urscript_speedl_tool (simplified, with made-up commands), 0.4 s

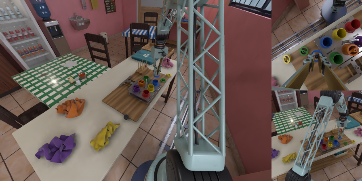R 202 580 831, 3 100 -9, -96 1 -27, 14. Base. Head -22 44. Camera 700, 0 70 71, 100 0 0

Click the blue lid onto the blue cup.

speedl(in_tool([0.140, 0.091, -0.034, 0.00, 0.16, 0.00]), a=5)
rq_move(255)
set_base([0.000, 0.000, 0.000])
set_head([0.00, 0.00])
